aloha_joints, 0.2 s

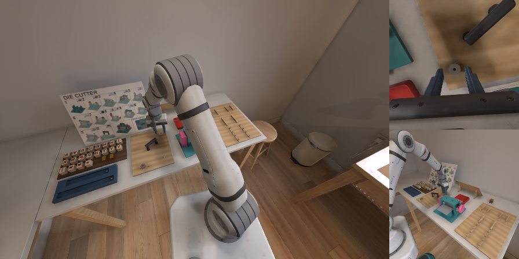R joints -26 36 99 0 46 26, 558 243 46, 0 0 -100, 1 100 0, 40. Torso joints 428. Base. Camera 0 135 657, 65 -13 -75, -19 -98 0
[-0.453, 0.623, 1.723, 0.004, 0.800, 0.457, 0.37, 0.428, 0.000, 0.000, 0.000]

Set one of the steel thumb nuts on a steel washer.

[-0.453, 0.654, 1.728, 0.004, 0.763, 0.458, 0.37, 0.428, 0.000, 0.000, 0.000]
